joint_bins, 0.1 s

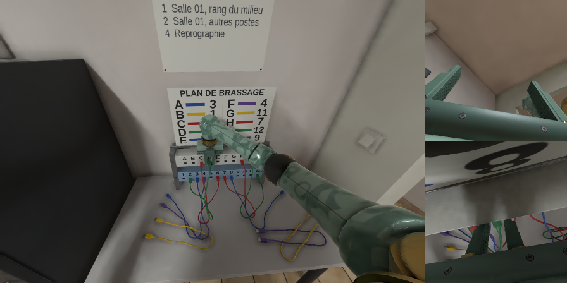R joints 68 24 -49 64 93 -123 90, 607 -248 1024, 11 -4 -99, -35 -94 0, 24. L joints -20 14 24 133 -143 -80 -82, 220 348 1301, 0 -14 99, -90 -44 -6, 110. Torso joints 408. Base. Head -25 32. Camera 125 -38 1467, 77 -36 -53, -42 -91 0

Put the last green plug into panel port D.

128 128 128 128 128 128 128 55 128 128 128 128 128 128 128 255 128 128 128 128 128 128
